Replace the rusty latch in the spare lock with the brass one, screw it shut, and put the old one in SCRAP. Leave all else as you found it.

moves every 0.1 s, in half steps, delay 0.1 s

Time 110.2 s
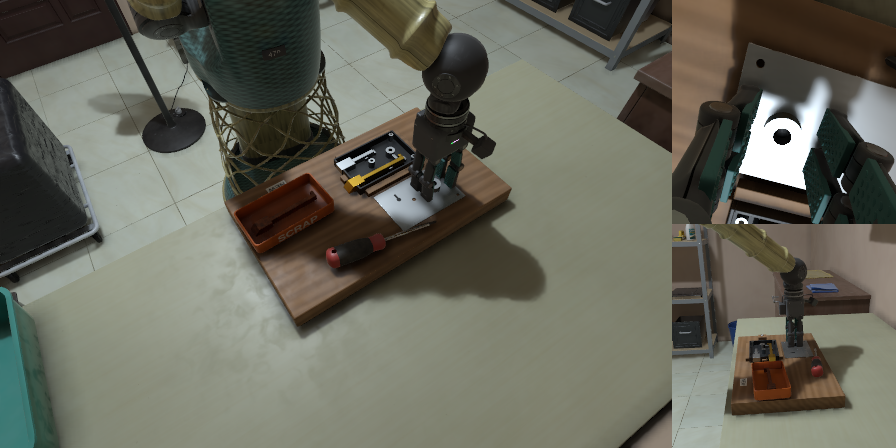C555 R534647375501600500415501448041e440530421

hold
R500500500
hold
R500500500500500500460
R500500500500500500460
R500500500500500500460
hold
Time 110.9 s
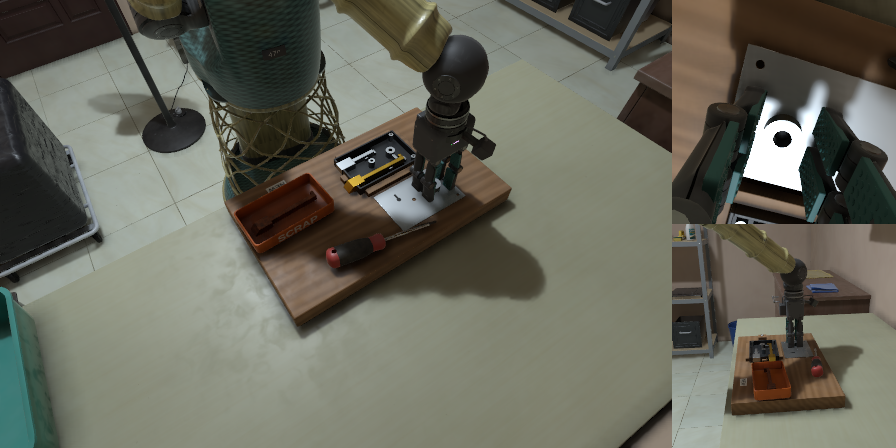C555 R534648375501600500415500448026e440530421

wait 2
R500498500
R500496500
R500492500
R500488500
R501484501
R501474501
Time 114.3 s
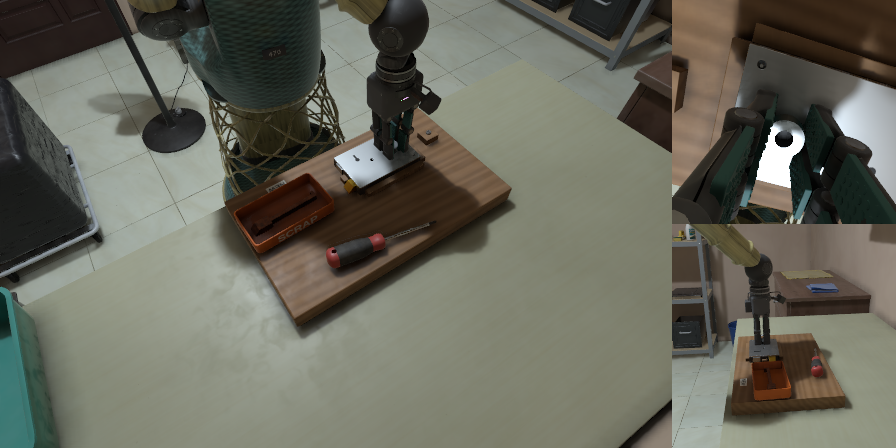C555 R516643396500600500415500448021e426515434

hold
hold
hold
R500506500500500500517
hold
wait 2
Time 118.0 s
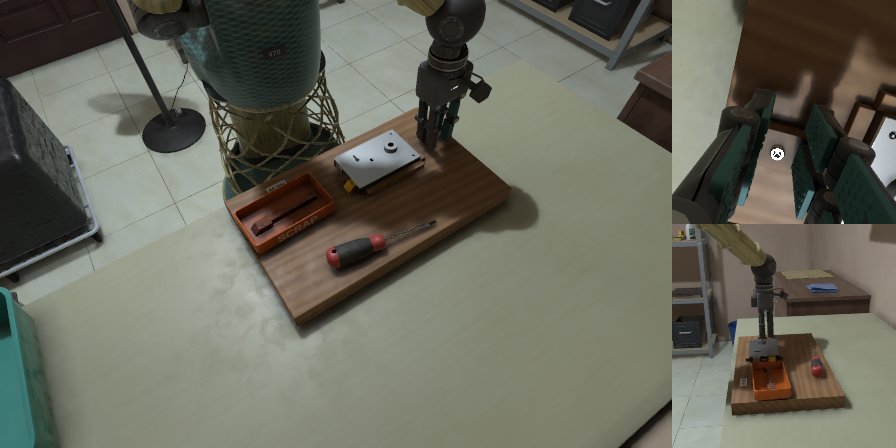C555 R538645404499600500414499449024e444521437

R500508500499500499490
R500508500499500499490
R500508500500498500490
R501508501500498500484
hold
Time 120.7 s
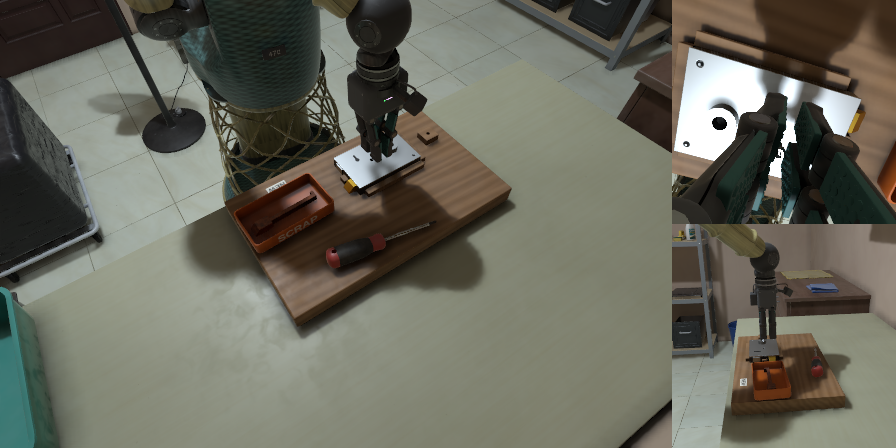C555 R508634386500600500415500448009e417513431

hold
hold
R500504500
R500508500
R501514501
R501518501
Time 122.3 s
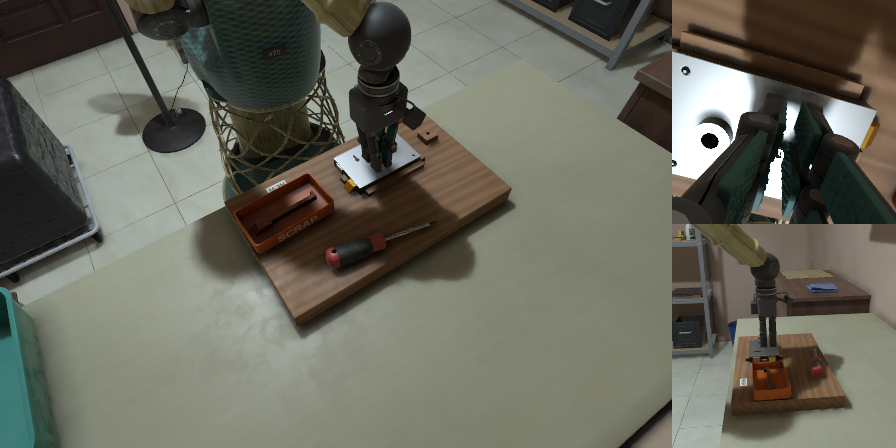C555 R509641386500600500414500449009e420515430

hold
R501500501
R500500500
R497500500
hold
R500500500
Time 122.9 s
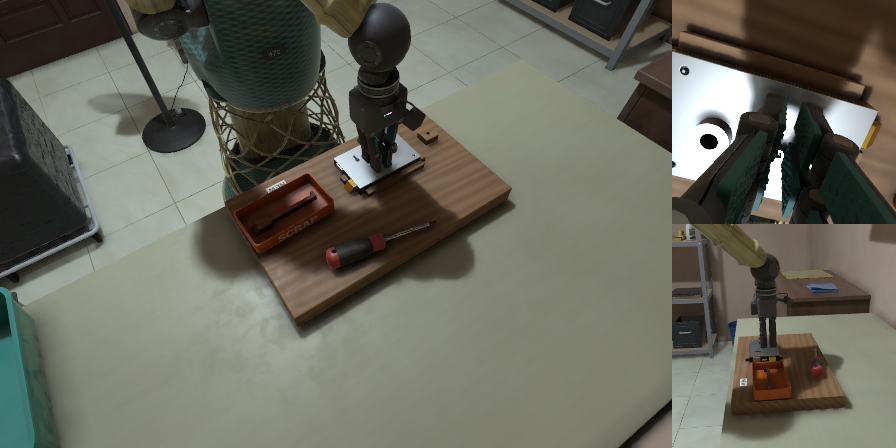C555 R509642386500600500414500449009e420515430

R501502501
R501504501
hold
hold
R500502500500500500514
hold
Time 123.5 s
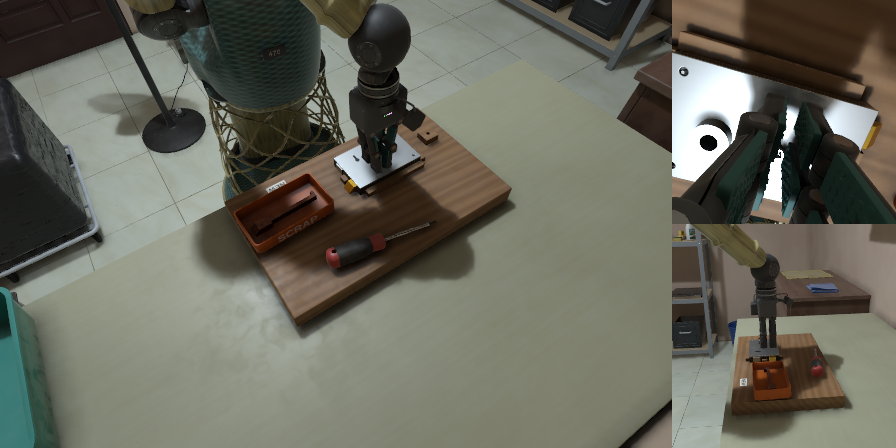C555 R509642386500600500414500449009e421515430

hold
hold
R500496500
R500492500
R500484500
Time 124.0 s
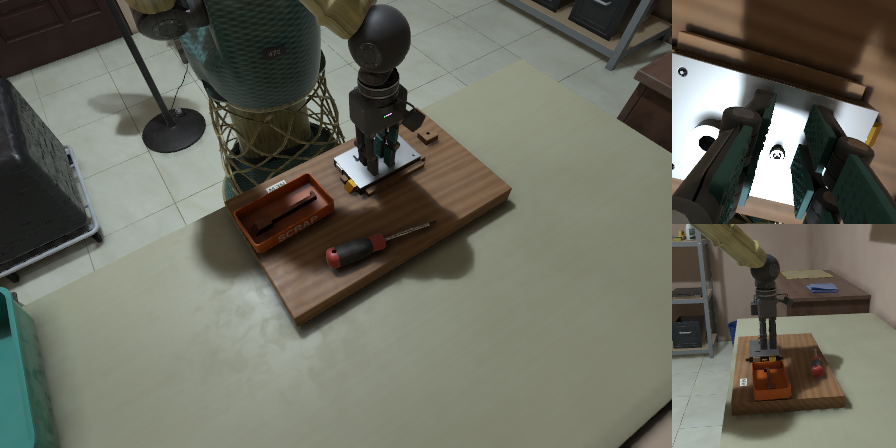C555 R509642386500600500414500449023e420515430

R501476501
R501474501e484496501
R500482500e486498499
R499490499
hold
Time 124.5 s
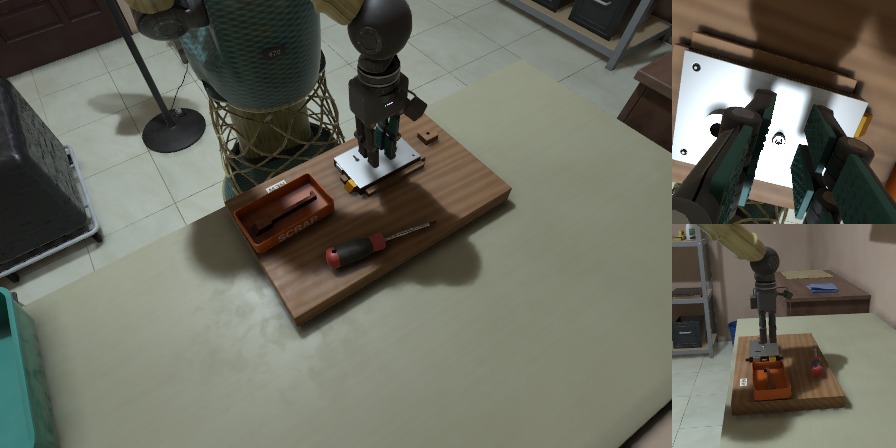C555 R509637386500600500414500449023e418514431

hold
hold
hold
hold
R501488501500500500537
R500472500
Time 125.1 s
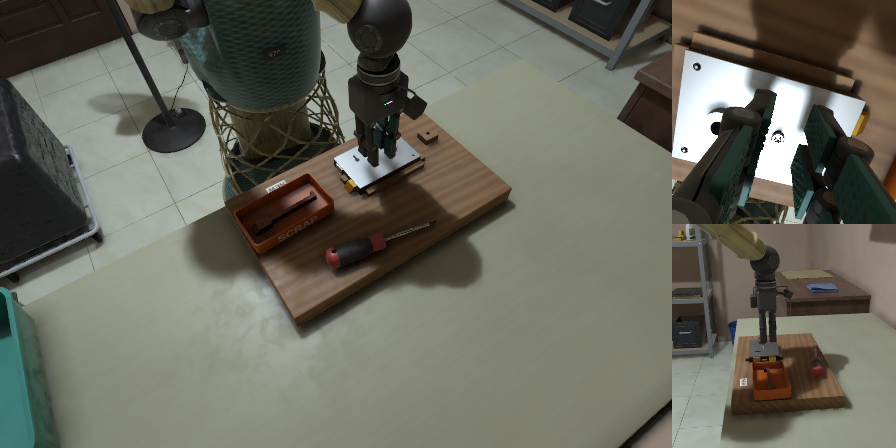C555 R509636386500600500414500449023e418514431

R499446501
R499426499501502499500
R494422487507516493500
R487432471513532488500
R481456455522546483500
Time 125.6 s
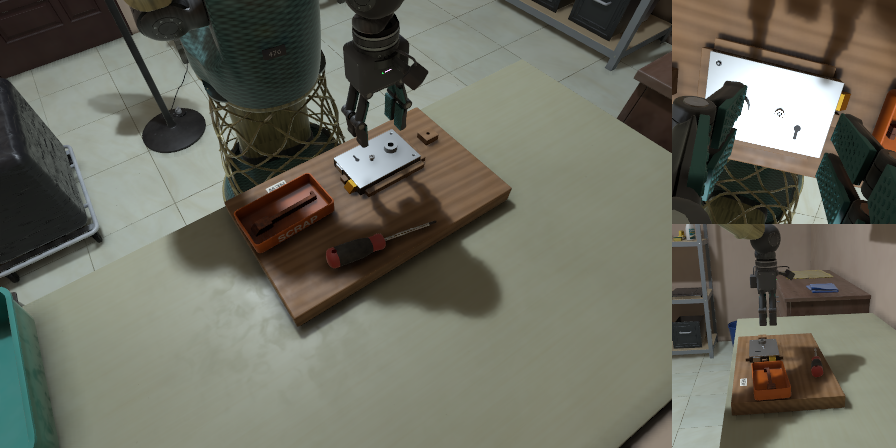C555 R508619384504600503410505456060e411510434

R478478449528554483500e444520450
R479492447532556485500
R479498447536556486500
R480500448537554488500
R479506447537552488500
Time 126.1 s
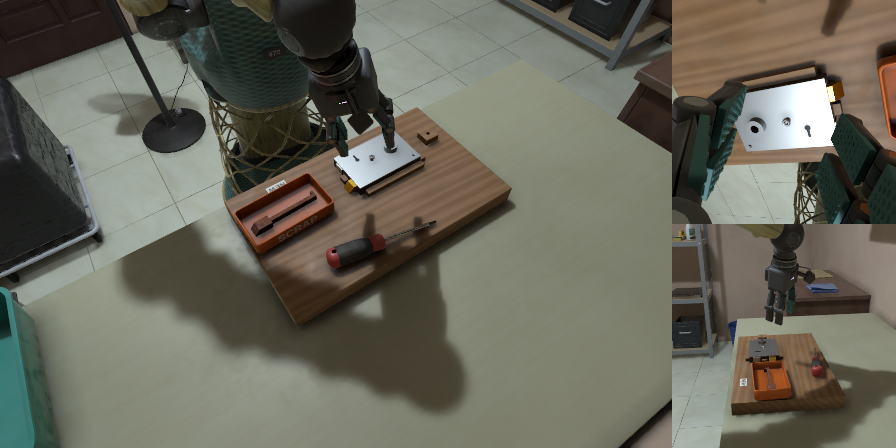C555 R502614371525594524403523510060e398515423

R477510445539552486500
R477516445542550484500
R477522445543548482500
R477530445544546480500
R479534444544542474500
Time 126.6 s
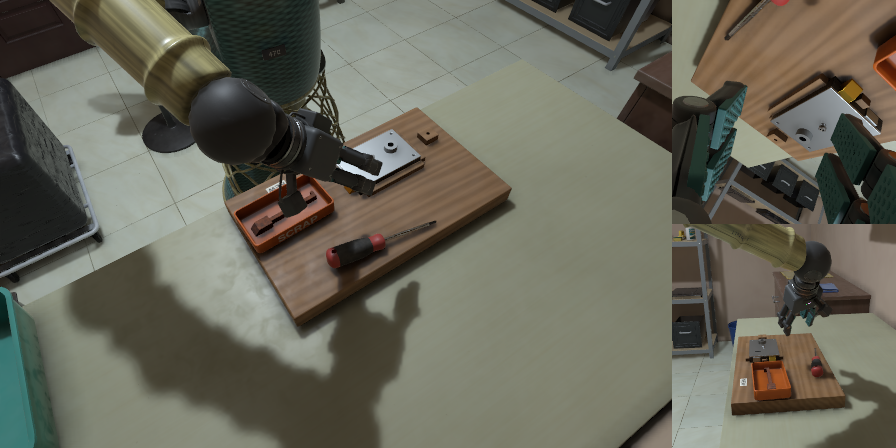C555 R496619355553575540425520563060e384527408

R476538444545538470500
R477544445544534468500
R478546449541528468500
R484542458534522469500
R487534468525516474500
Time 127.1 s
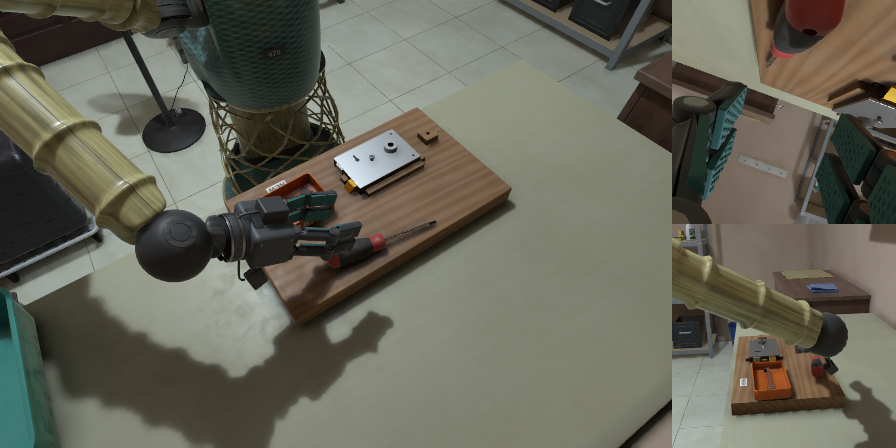C555 R490630341582538542453505588060e364552390

R493522480518510481500
R496512490511506488500
R499506496
hold
hold
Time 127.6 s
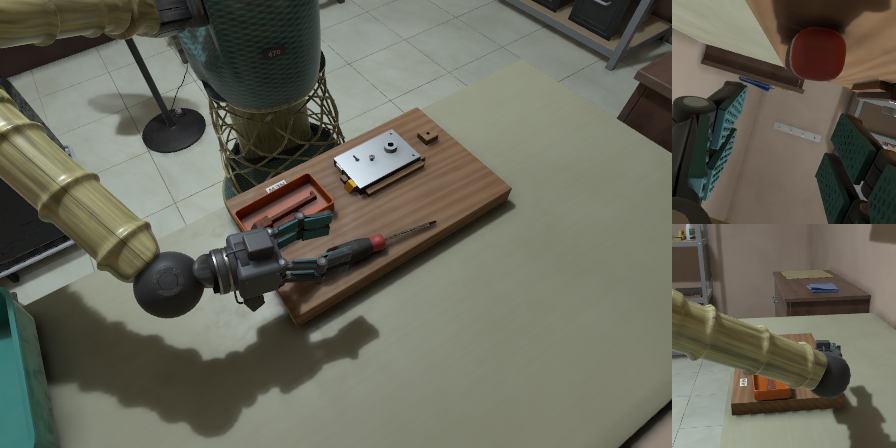C555 R488635336589523539460500592060e356567384

hold
hold
R501500501
R504498502
hold
R501500501
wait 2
R507506505
R512514508500502500500
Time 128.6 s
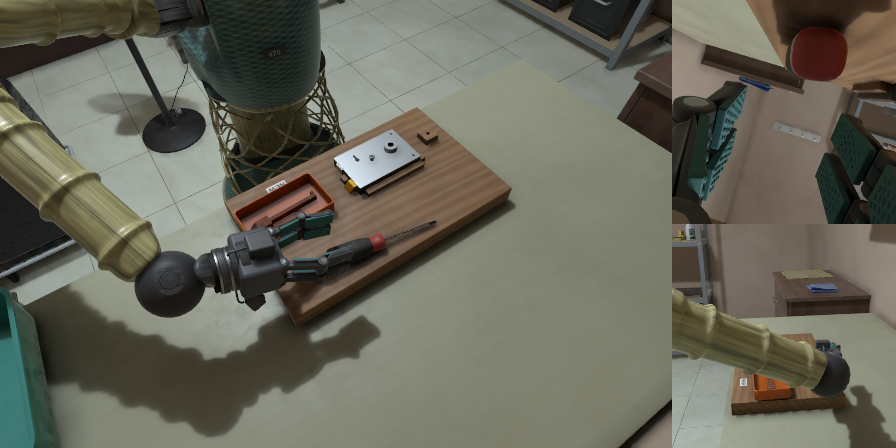C555 R489635336589523539460500592060e356567384

R518524511
R522530515500502500500
R522530515
R518526511
R512522508
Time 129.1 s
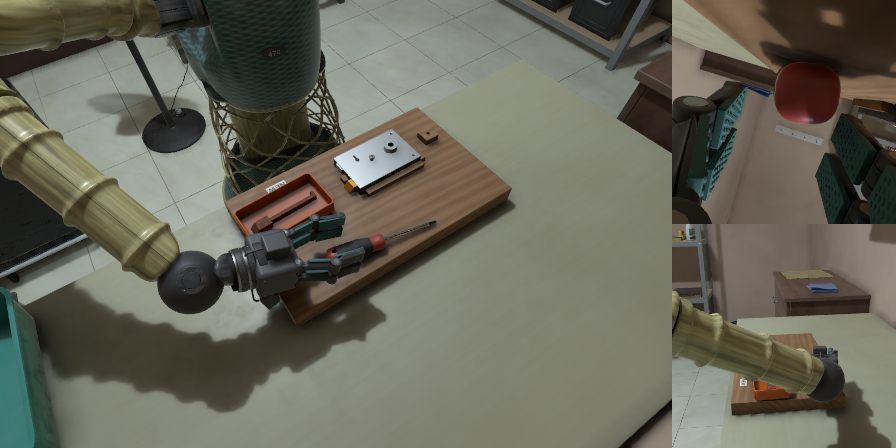C555 R493641339590523538461500592060e358570382

R510518505
R506512503
R503508503500502500500
hold
hold
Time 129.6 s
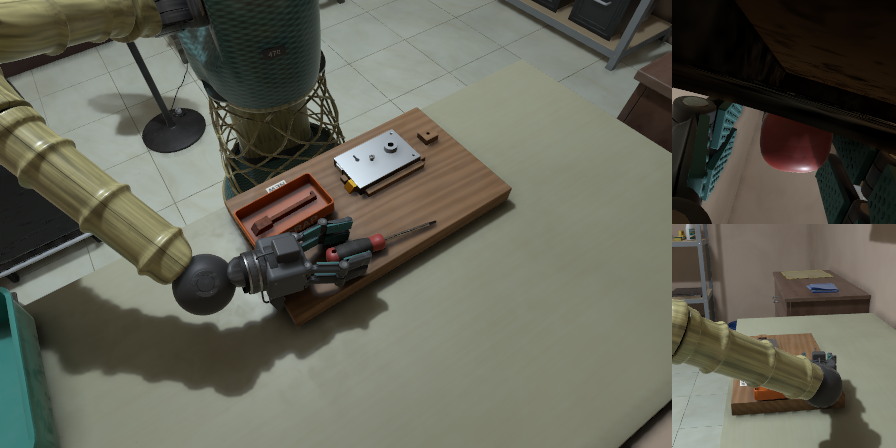C555 R496646341590523537462500592060e360572380

hold
R501500501500500500460
R501500501500500500460
R500500500500500500460
R500500500500500500460
R503500500500500500490
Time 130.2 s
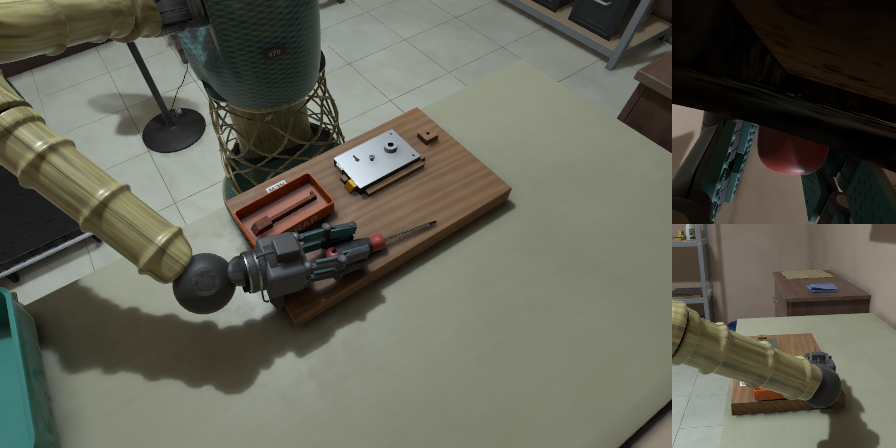C555 R496646341590523537462500592032e360572380

R503500500500500500490
R501498501500500500490
R500490500
R500476500
R501452501e491480511
R501432504497500503500
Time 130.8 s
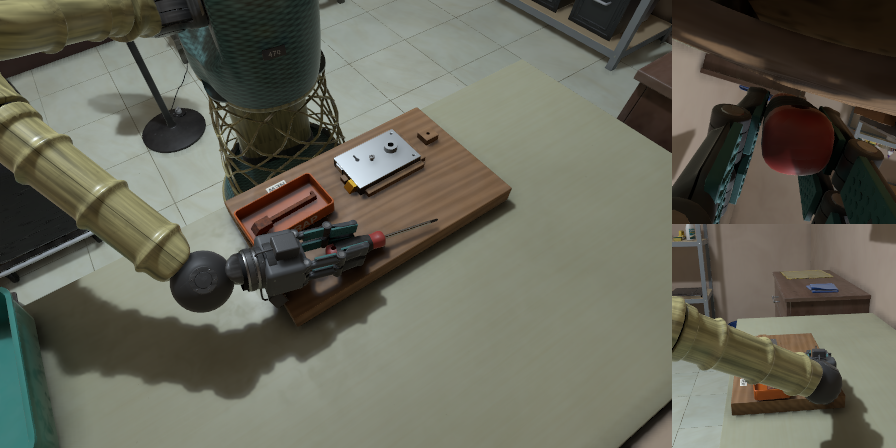C555 R496643341590523537462500592032e359571381

R501416510488498514500
R500406518480498526500
R507402529474498537500e528376572
R512404535469496544500e533386575
R519412536467494546500e564376588
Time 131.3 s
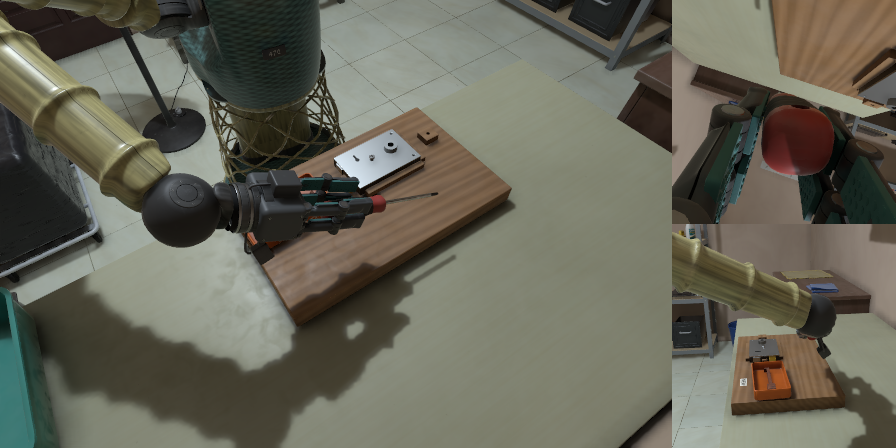C555 R496619345582547533460506591032e362548393

R525418542465492548500e597368607
R533424551464490549500e610380613
R534432556464488549500e607406606
R535444557464484549500e612422606
R541456563464480549500
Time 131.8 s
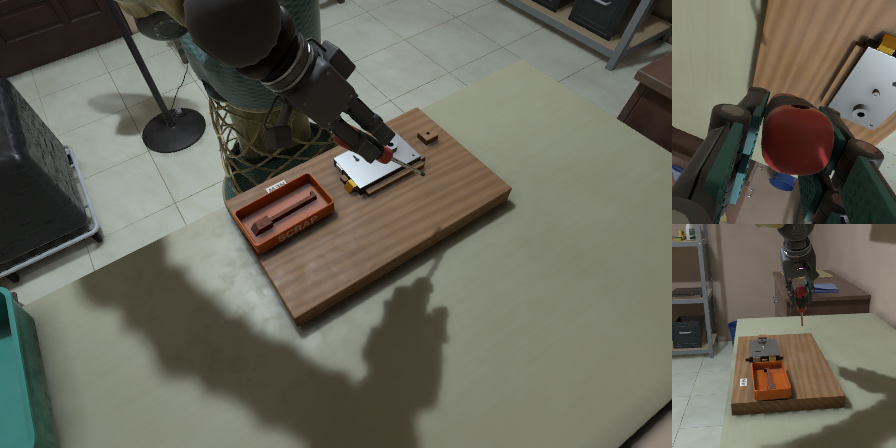C555 R503598357549586516447515583032e385517421

R543466569465474548500
R540478571467470546500
R530492570470464541500
R519504569474456534500
R504512564480448529500e524488548
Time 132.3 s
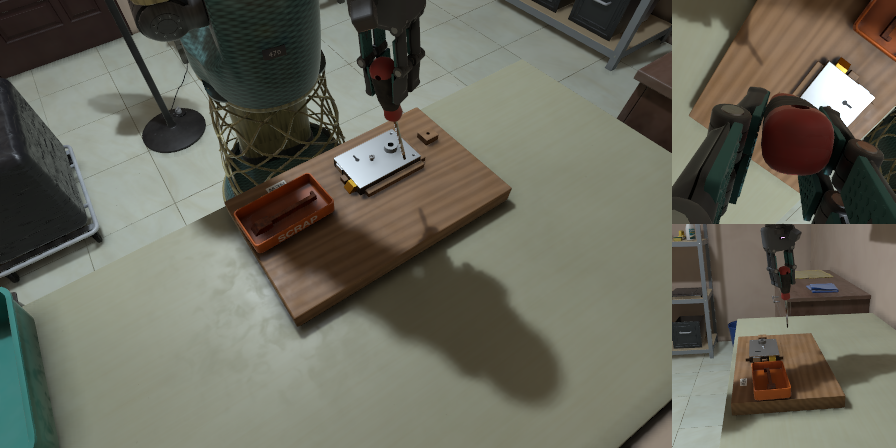C555 R513592376508599493420511559032e415504450

R493516558485442522500
R485518549491440514500
R478518544494442508500
R477518534497450506500
R480514526498458504500e453498481
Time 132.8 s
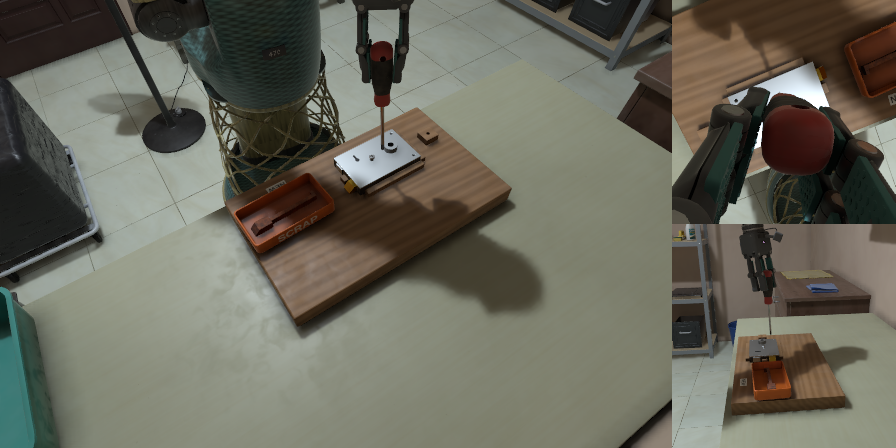C555 R509597390500598482400501508032e413500458

R486508518500472503500
R490506509501482501500
R497502506
R499500501500498500500
hold
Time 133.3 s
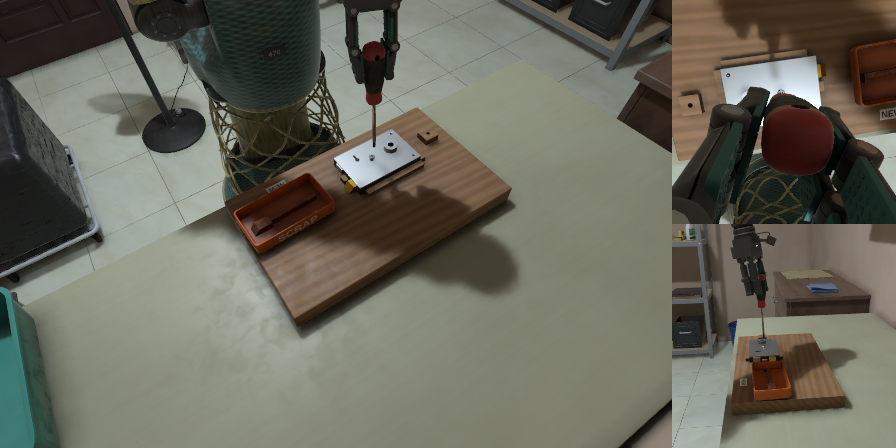C555 R507599393502598482401500488032e405500455

hold
hold
R501500501
hold
R500502500500504500500
R500504500500510500500
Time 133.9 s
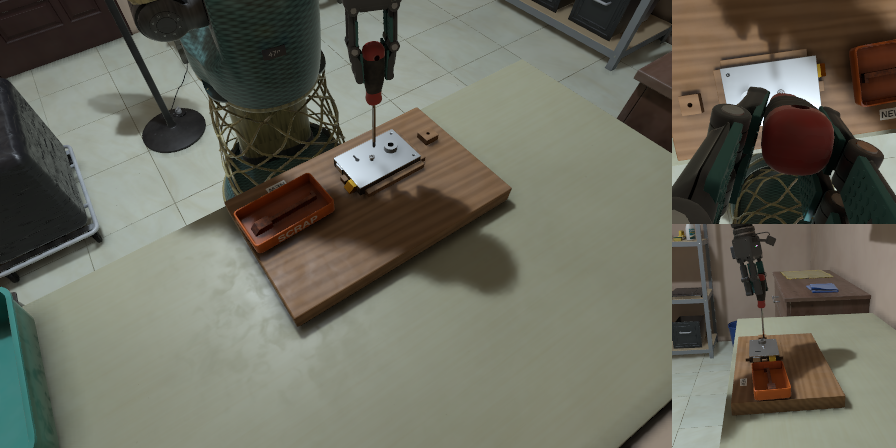C555 R506599393502598482401500488032e405500455

R501508499501516501500
R501508499501520501500
R501508499501516501500
R500506500500510500500
R500508500
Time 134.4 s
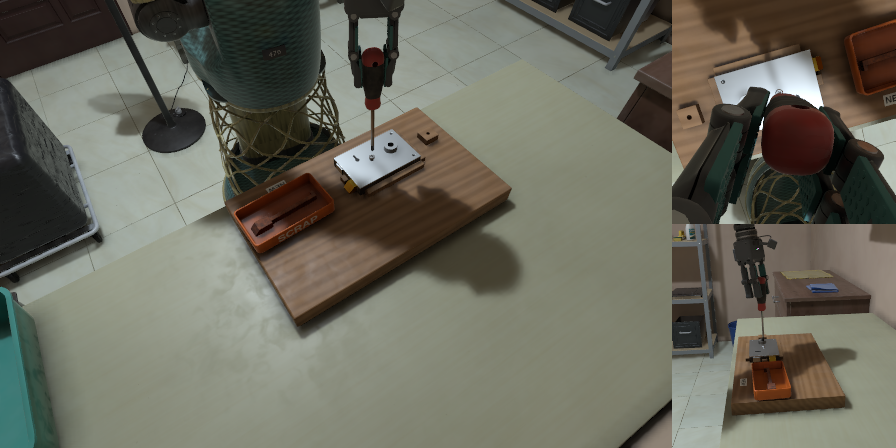C555 R507601393498599483400499502032e409500457

R500512500
R500514500
R500516500
R500516500
R500512500
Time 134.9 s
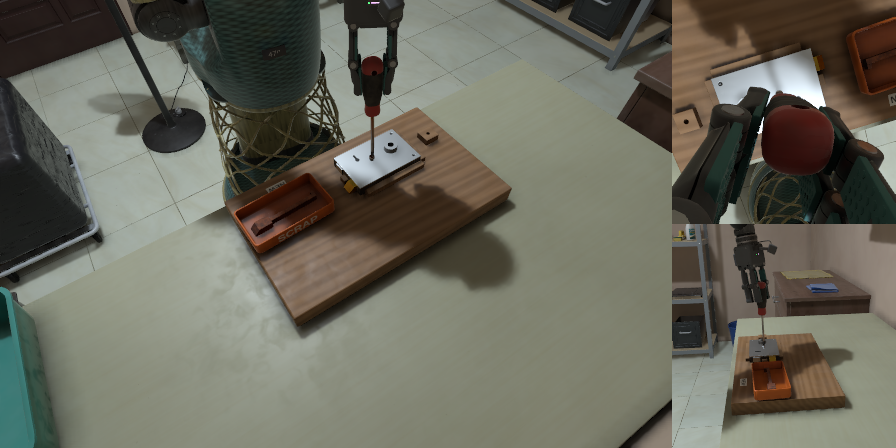C555 R506605393498599483400499504032e411500457

R500508500
hold
hold
R501508499501504499500
R503508500501512499500e507500502
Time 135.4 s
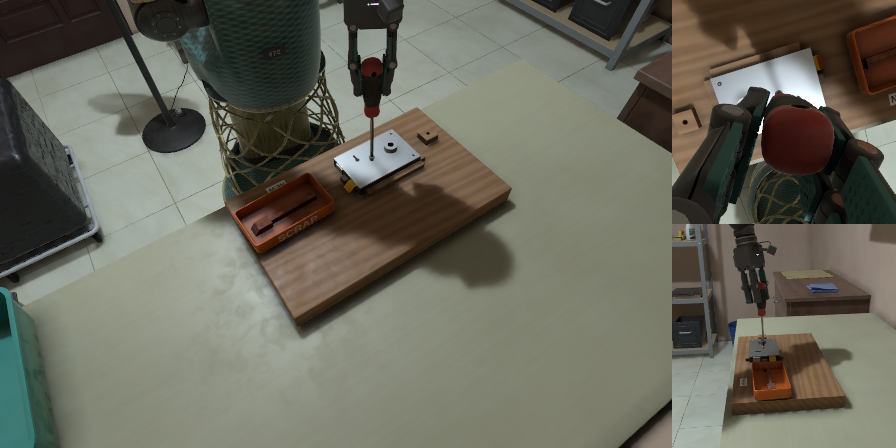C555 R506605393498598483400499504032e412500457

R504508502499524499500e519500512
R506506500499536499500e531500523
R507506499501550499500
R510506496501562499500e548506524
R512508495500576500500e542510502
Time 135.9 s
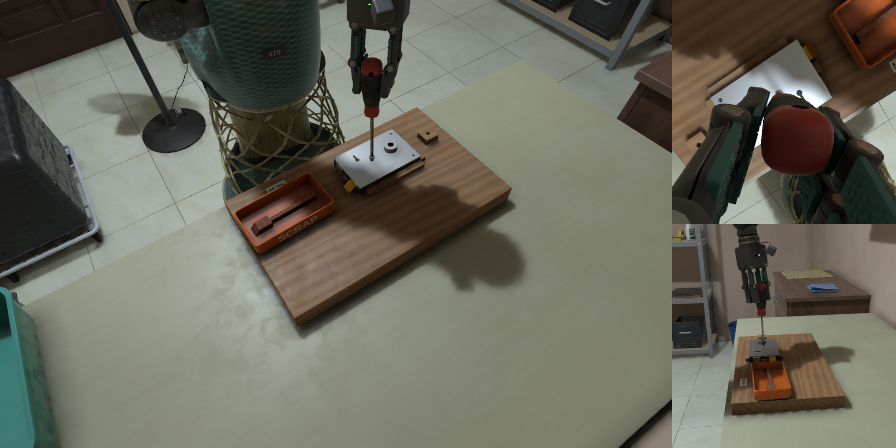C555 R508605393493599484407499537032e418500462

R512508495499586499500e525514474
R510508491500590497500e527516476
R508508488500592497500e545514502
R508508488499596499500e560514524
R506510486497596500500e562516530
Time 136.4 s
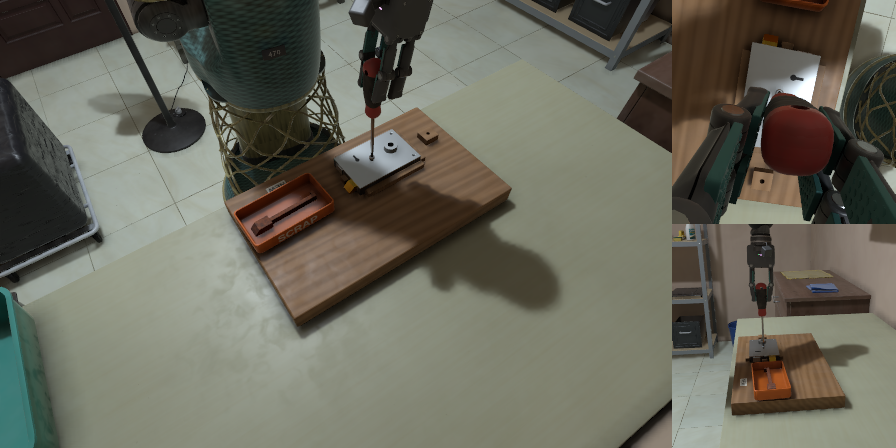C555 R510605391483598496465498594032e429504461

R504510486496582498500e535512506
R501510489496564498500e510506491
R498508491497538500500
R499510496497514500500
hold
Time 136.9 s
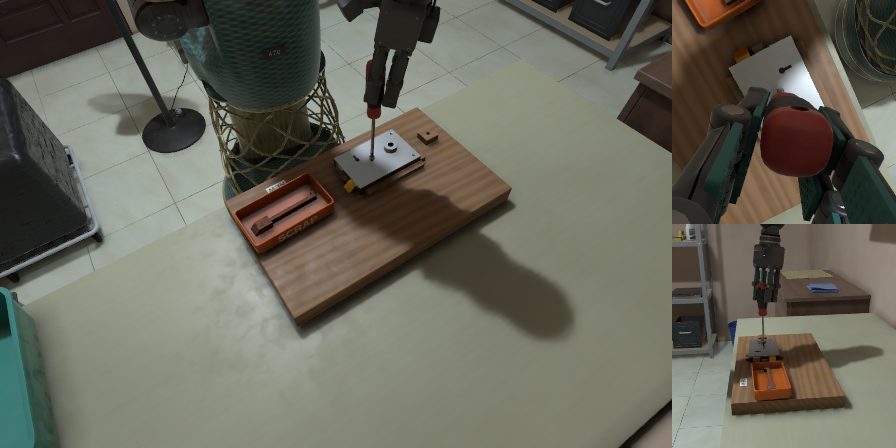C555 R511605388483598506522498598032e437507461

hold
R497498503497494497500
R495486507496486496500
R497476508496476496500
R498472510499462499500
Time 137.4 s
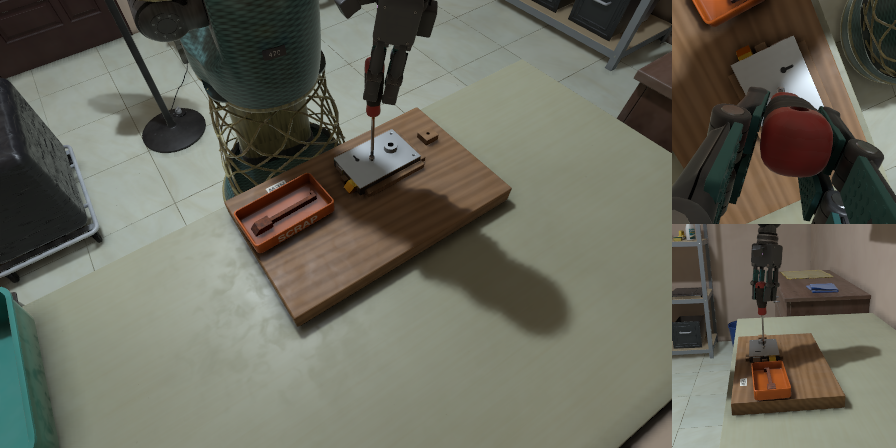C555 R510603389485599502515500599032e435506463

R498478510500432500500e452490476
R497484511500406500500e434490463
R494488511500396500500e427492455
R492494512500392500500e421496448
R491498511500390500500e415502439
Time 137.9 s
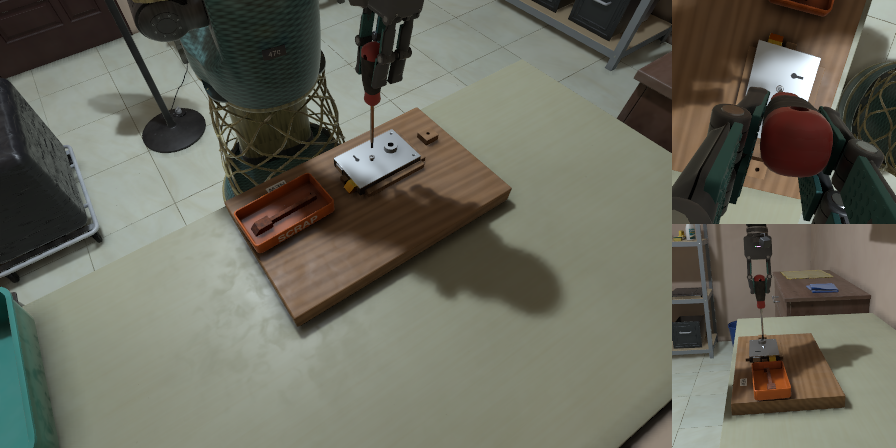C555 R509599392488599491441500581032e421503457

R485498508501390501500e411510432
R486498505500392500500e412520426
R486500502500392500500e412530418
R486500499500390500500e414540411
R486500494500390500500e418552407
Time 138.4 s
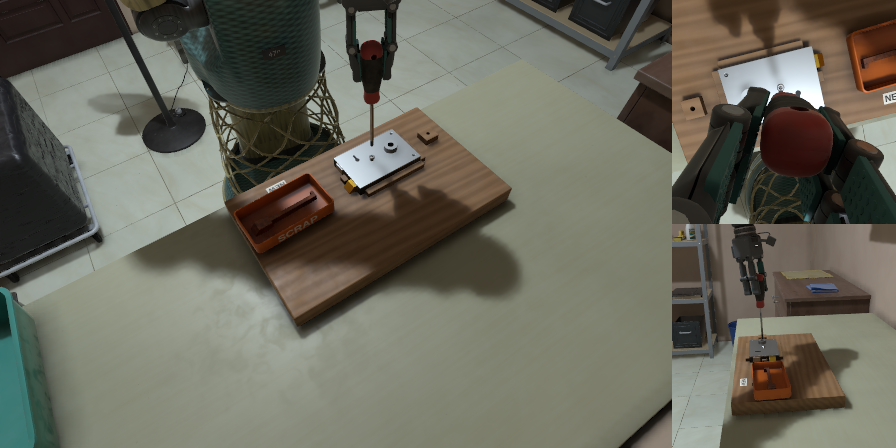C555 R506599394502599485401500487032e397506438

R488500492500392500500e428562406
R489498491501392501500e438568408
R492500488500392500500e449572411
R495500486500394500500e463574417
R496500487500394500500e477576424
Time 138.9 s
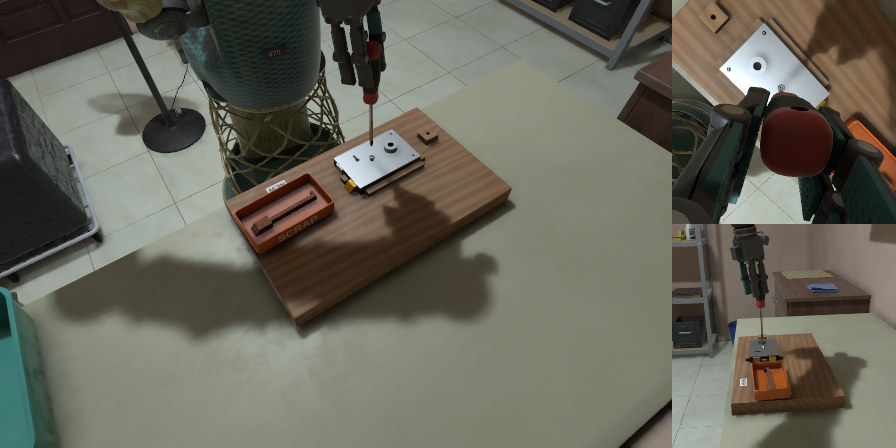C555 R503599391514599494461500408032e378523413

R501500486500394500500e489574431
R502502487500394500500e502570436
R505502488499396499500e514564444
R509500489499396499500e524560452
R512500492497396500500e533556456
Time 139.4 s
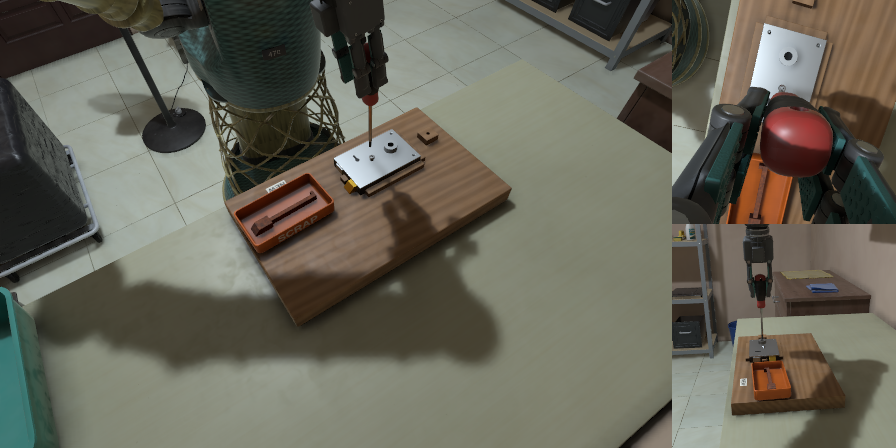C555 R503599387513599509557500418032e375543394

R513500494499394501500e542550462
R514500495500394500500e547546468
R516502499500394500500e548542473
R515502502499390499500e549538477
R515500505499388499500e551534481
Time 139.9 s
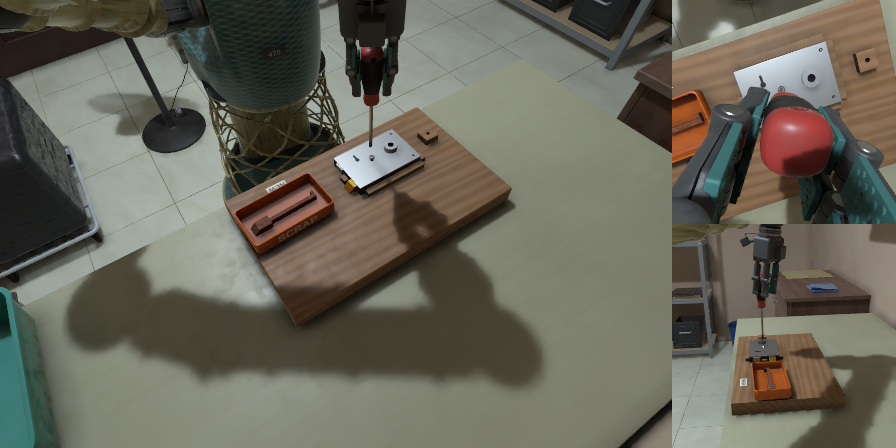C555 R507599386499599515600500506032e387557384

R512500508499390501500e549530485
R511500509499392501500e543528488
R509500513499390499500e539528489
R506500513499402499500e524506500
R504500510500424500500e512482511
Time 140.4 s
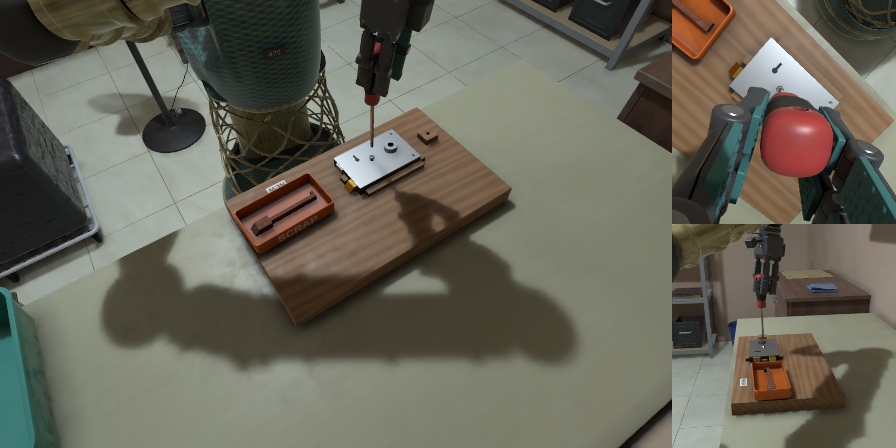C555 R510599388487599507545499589032e399565380

R502498509500454500500e505482509
R501500504500480500500
hold
hold
hold
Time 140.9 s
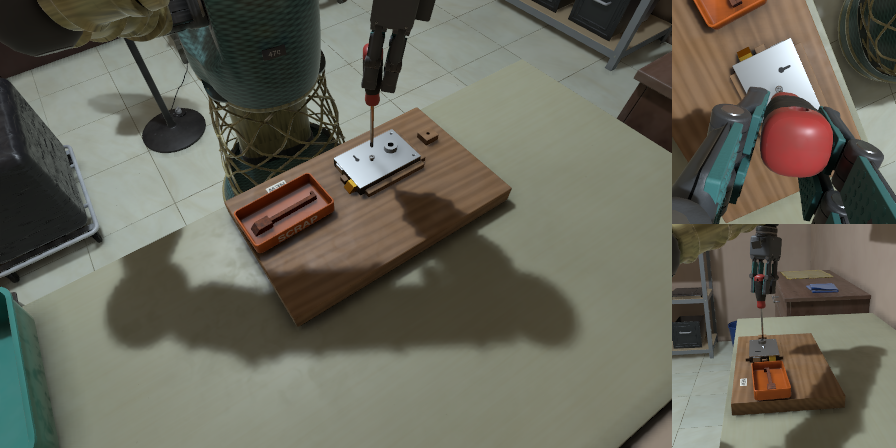C555 R510599390485599503517499599032e400563382

R501512499
R501526499
R501526499499500501500
R500518500
R500516503
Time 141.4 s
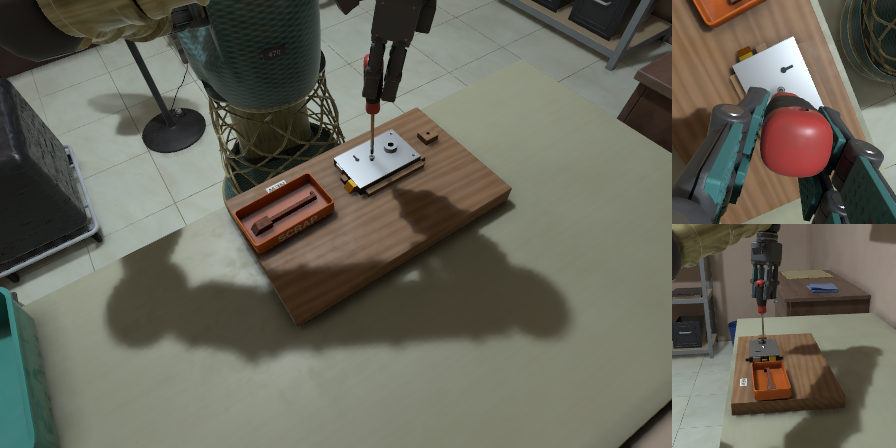C555 R510603389485599503517500599032e400564381

R500516500500504500500
R499508496500522500500e494506497
R499504493500546500500e490498501
R496506490500576500500
R492504488500600500500e470478508
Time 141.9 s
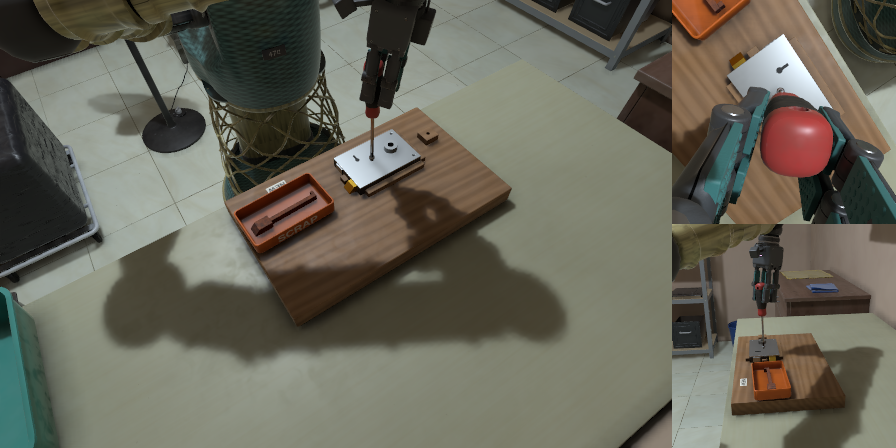C555 R510605388486599507541499591032e399565381

R488504489500608500500e463478509
R488504489499610501500e458472513
R486504494500610503500e457466518
R486504496498610504500e456460523
R484504501500608503500e456458526
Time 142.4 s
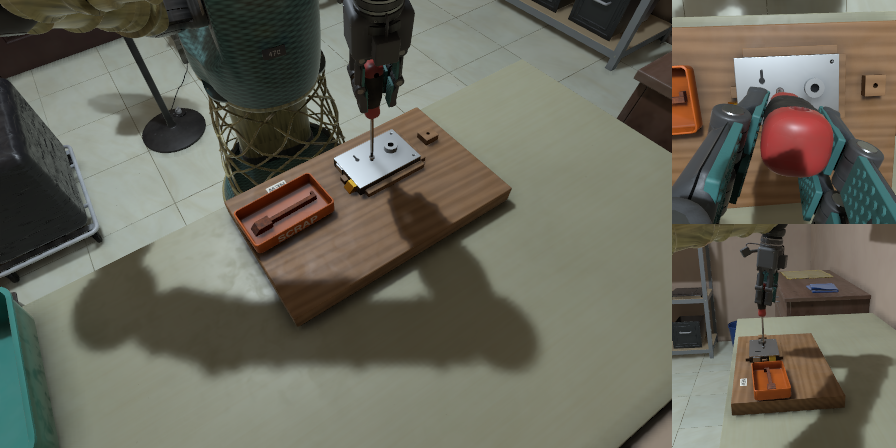C555 R507605386500599516599498512032e389558384

R484504503501608504500e459452532
R487504506501606504500e466448536
R490504509501606504500e472446541
R489504512503606503500e478440547
R491504514503606503500e486434553
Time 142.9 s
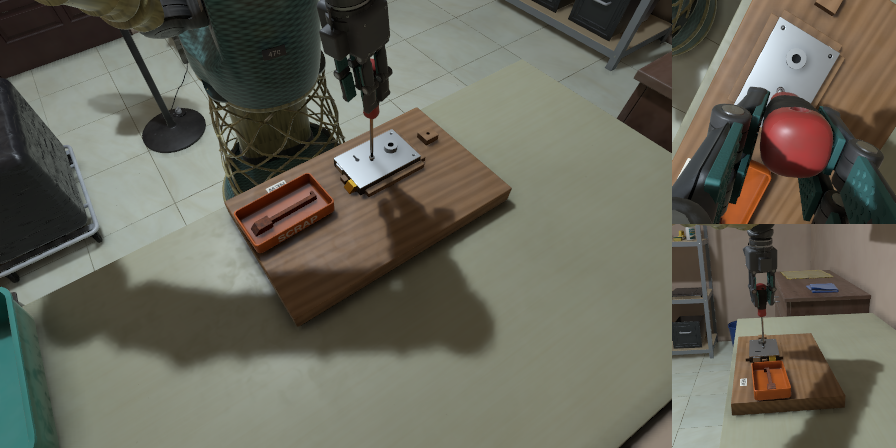C555 R504606388513599508562498421032e377545393

R495504515503604503500e498430561
R498504515504606502500e511428569
R501504516504604502500e523426573
R505504517504606502500e538424581
R509504516503608503500e554424589
